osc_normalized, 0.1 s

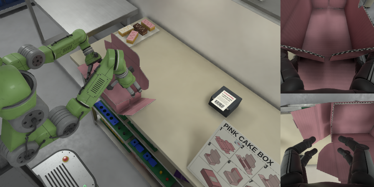R 523 -170 1057, 32 0 -95, 2 100 1, 57, tips 19 -37 147, 18 36 147, -18 37 147, -18 -37 147. L 535 96 901, 0 -77 -64, -100 1 -1, 126, tips 19 96 131, 18 -99 131, -18 -85 141, -18 86 141. Base. Camera 64 -734 1958, 41 45 -79, 75 -66 2

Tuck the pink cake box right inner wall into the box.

[-0.003, -0.160, 0.002, 0.002, 0.007, 0.002, 0.07, 0.000, 0.000, 0.000, 0.000, 0.000, 0.000, 0.000, 0.000, 0.000, 0.000, 0.000, 0.000, 0.000, 0.000, 0.000, 0.000, 0.000, 0.000, -1.00, 0.000, 0.000, 0.000, 0.000, 0.000, 0.000, 0.000, 0.000, 0.000, 0.000, 0.000, 0.000, 0.000, 0.000, 0.000]
